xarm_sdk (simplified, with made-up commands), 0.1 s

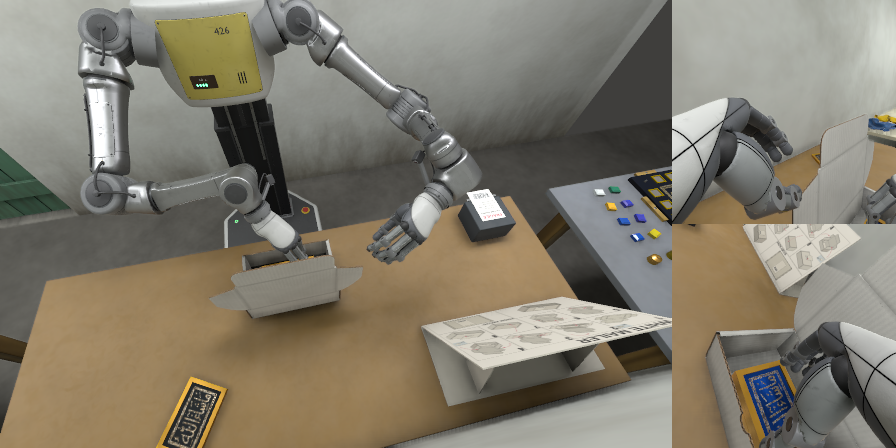R 572 111 110, 2 0 -100, 75 66 1, 86, tips 10 0 134, 24 103 137, 7 103 135, -11 104 131. L 680 309 278, 2 -73 -68, -83 36 -42, 37, tips 15 -26 133, 25 -78 135, 7 -80 135, -11 -79 131. Base. Camera 1005 153 877, -54 11 -83, 20 98 0
right.set_servo_cartesian([572.0, 111.4, 109.8, 179.4, 0.8, 131.3])
right.set_gripper_position(707)
right.move_thumb(10.4, 0.5, 133.9)
right.move_index(24.5, 103.4, 137.4)
right.move_middle(6.8, 102.6, 134.9)
right.move_ring(-11.4, 103.6, 131.2)
left.set_servo_cartesian([680.1, 308.8, 277.9, -148.5, -37.2, -133.8])
left.set_gripper_position(303)
left.move_thumb(14.6, -25.9, 133.4)
left.move_index(24.6, -78.3, 135.0)
left.move_middle(6.6, -79.7, 134.9)
left.move_ring(-11.3, -78.5, 130.9)
base.move(0.0, 0.0, 0.0)

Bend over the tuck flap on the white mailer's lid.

right.set_servo_cartesian([561.2, 115.3, 109.3, 179.7, 0.1, 140.0])
right.set_gripper_position(714)
right.move_thumb(10.4, -1.1, 133.9)
right.move_index(24.5, 108.1, 135.4)
right.move_middle(6.8, 102.9, 135.9)
left.set_servo_cartesian([690.3, 284.7, 282.7, -146.1, -38.9, -136.3])
left.set_gripper_position(218)
left.move_thumb(13.9, -29.6, 132.4)
left.move_index(24.7, -75.0, 134.5)
left.move_middle(6.6, -77.5, 134.4)
left.move_ring(-11.3, -78.1, 130.9)
